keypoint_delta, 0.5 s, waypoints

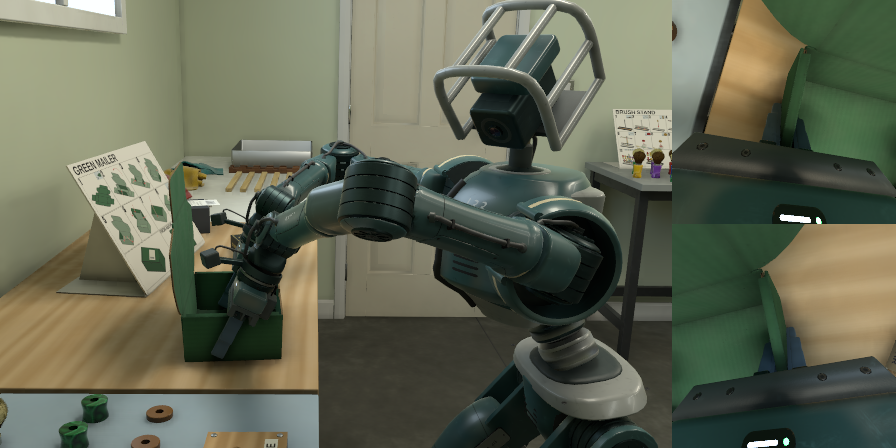R -205 458 1265, -46 89 -6, -12 0 99, 9. L -178 457 1037, -46 89 -6, -12 0 99, 10. Base. Camera 481, 0 23 97, 100 -2 0

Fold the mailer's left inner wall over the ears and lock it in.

R500511502497498509499498491 L499516500499499496497499505 B500500500
